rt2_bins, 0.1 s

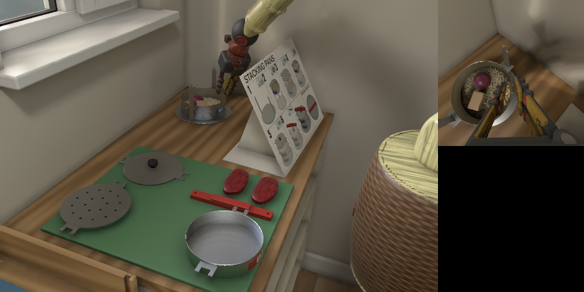R 757 -286 82, 42 -32 -85, -61 -79 0, 22. Base. Camera 119 877 626, 42 -75 -51, -87 -50 2

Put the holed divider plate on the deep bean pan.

0 127 133 144 123 121 135 155 128 128 128
